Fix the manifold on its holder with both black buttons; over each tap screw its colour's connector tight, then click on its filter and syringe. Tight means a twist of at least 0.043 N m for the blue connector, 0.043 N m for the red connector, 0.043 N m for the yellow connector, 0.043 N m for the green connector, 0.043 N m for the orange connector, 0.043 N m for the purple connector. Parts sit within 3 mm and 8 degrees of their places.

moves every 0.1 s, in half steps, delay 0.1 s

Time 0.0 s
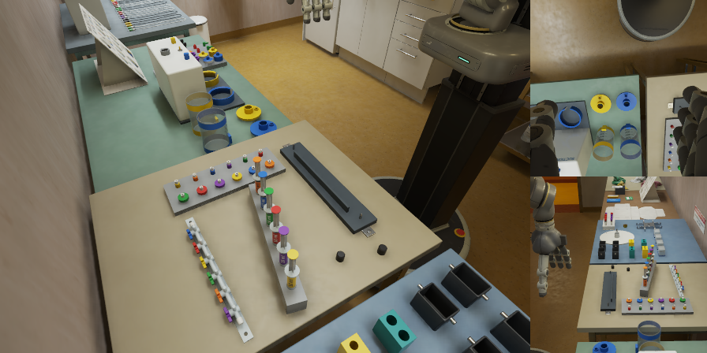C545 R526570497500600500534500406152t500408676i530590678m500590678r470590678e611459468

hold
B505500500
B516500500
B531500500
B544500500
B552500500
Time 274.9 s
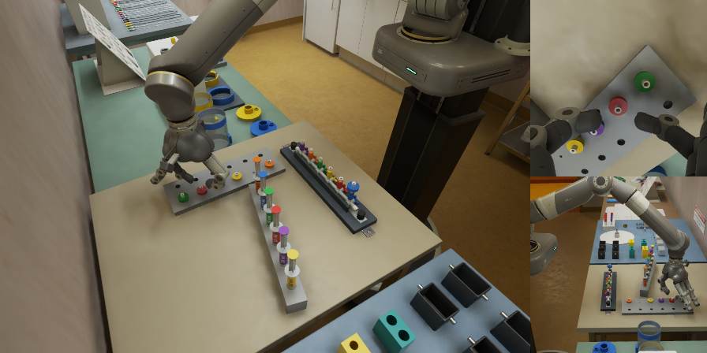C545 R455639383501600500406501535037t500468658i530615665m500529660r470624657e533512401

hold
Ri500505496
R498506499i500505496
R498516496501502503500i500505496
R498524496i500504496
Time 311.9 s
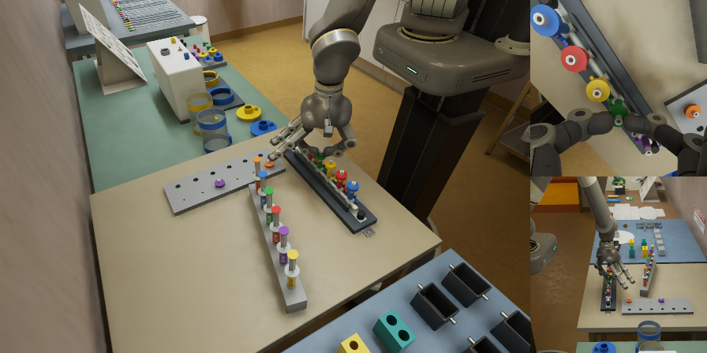C545 R532628396500600499401500514009t500482655i530619662m500515656r470622660e571470412

Rt500513496i500496503m500480492r500492506
R498502499t500512497i500497502m500482493r500492506
Rt500510498i500498501r500492506
R500506500t500511496i500499501m500482491r500492505
hold
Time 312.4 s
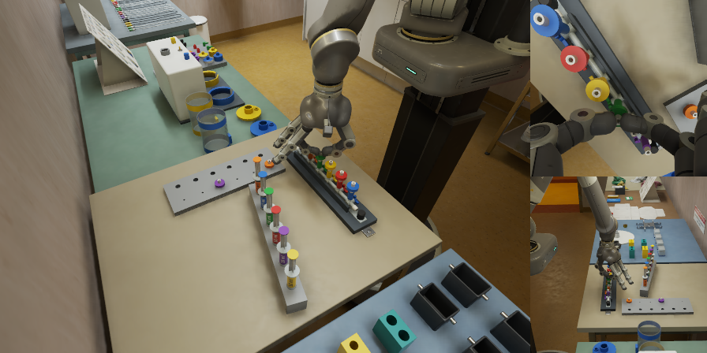C545 R532628396501600500401501514003t500485655i530606671m500512657r470611668e571470413

hold
Rt500511495i500502499m500482490r500495503
R501506503t500508497m500487493r500496502
R501500503500502500500t500502499i500499500m500496498r500499500
R499494502t500499500m500501500r500503498
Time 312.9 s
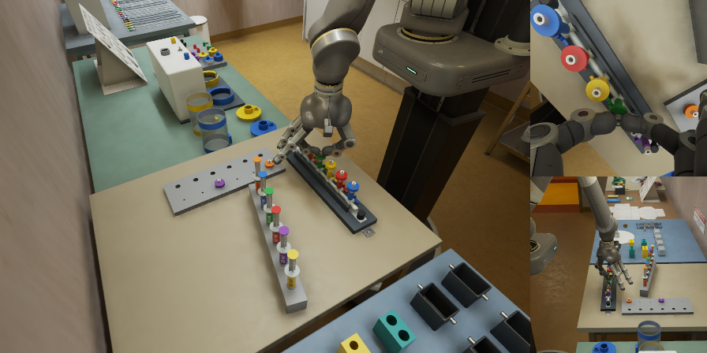C545 R532628396500600500401501514003t500485655i530608671m500512658r470602673e572470413

R500494500t500497500m500502500
R500492500t500496500i500498502m500503500
R499482502t500495500m500505500r500502499
R491470503t500487501i500509494m500514501r500510493
R469470511500494500500t500487502i500515489m500514502r500514490
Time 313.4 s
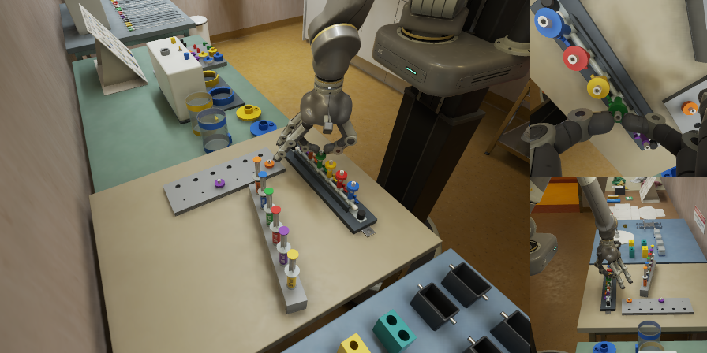C545 R531624396501600499401501515012t500481656i530605672m500516658r470606671e574467415

R443476518500488500500i500513490r500514490
R417486524500484500500t500494502i500511491m500505501r500510492
R404498530502482501500t500497501i500507494r500506495
R404516530502482501500
R416534526500484500500i500502498
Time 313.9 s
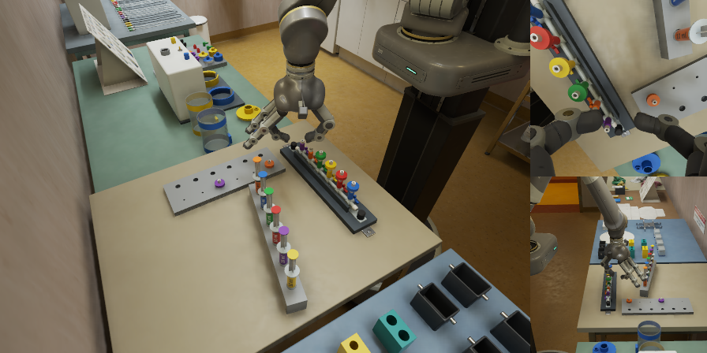C545 R511620403500600500400500502037t500469658i530623658m500529660r470623658e563471418

R440550518500490500500r500501499
R462558511499494502500
R481554507501496503500
R491546503
R497536501
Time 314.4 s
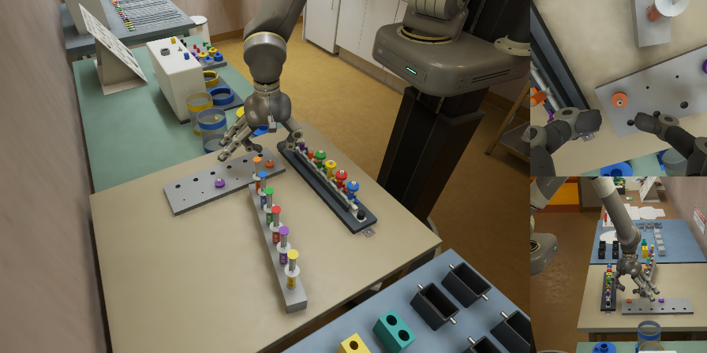C545 R499633407501600500400501494037t500468658i530624657m500529660r470624657e550480416

R500524500499500502500
R500510500
hold
hold
R500512500
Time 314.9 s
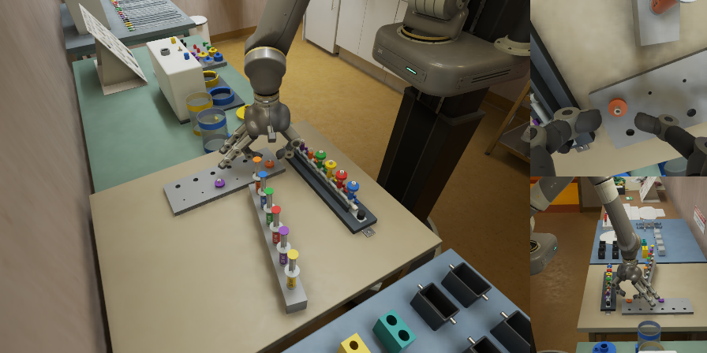C545 R499639407500600500400500493037t500468658i530624657m500529660r470625657e546483415

R498524499
R498528499
R500524500
R502520501
R500514500
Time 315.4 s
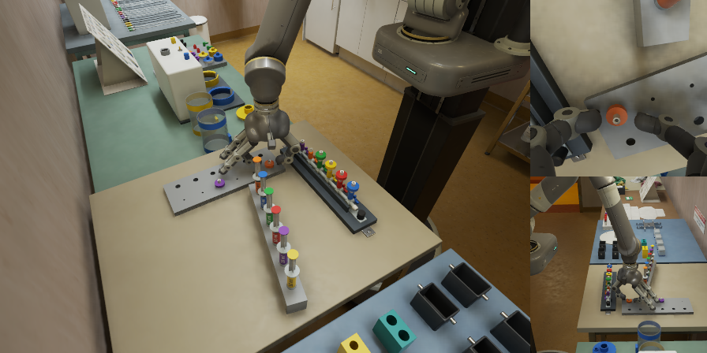C545 R498645407500600500400500494037t500468658i530624657m500529660r470625657e542488414

R500508500
R500502500
hold
hold
Rt500506500m500495500
hold
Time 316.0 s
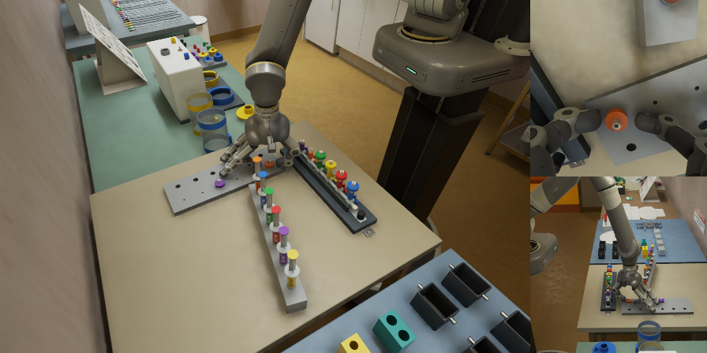C545 R498646406500600500400500494037t500468658i530624657m500529660r470625657e542488414

hold
Rt500503500m500495500
Rt500502500
Rt500502500m500496500
Rt500499500m500499500
